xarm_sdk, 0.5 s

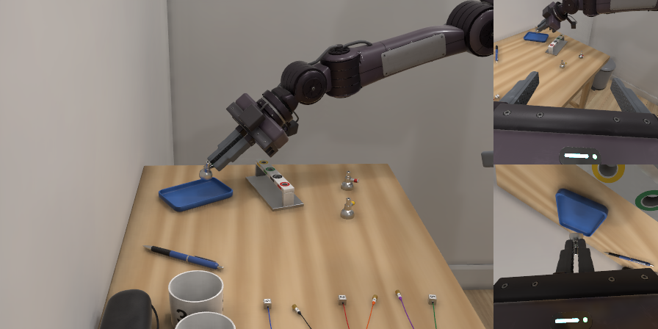R 697 49 68, 70 35 -62, -68 59 -44, 6. L 258 252 195, 64 -68 -36, -73 -69 0, 110. Camera 546 1076 517, 9 -91 -40, -100 -10 1
right.set_servo_cartesian([697.5, 48.9, 68.5, -144.7, 41.1, -106.3])
right.set_gripper_position(50)
left.set_servo_cartesian([258.0, 252.0, 195.1, -179.5, -69.2, -47.2])
left.set_gripper_position(850)

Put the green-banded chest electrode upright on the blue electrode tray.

right.set_servo_cartesian([705.0, 49.6, 50.2, -170.0, 49.2, -140.8])
right.set_gripper_position(57)
left.set_servo_cartesian([257.8, 251.8, 195.1, -179.3, -69.1, -47.4])
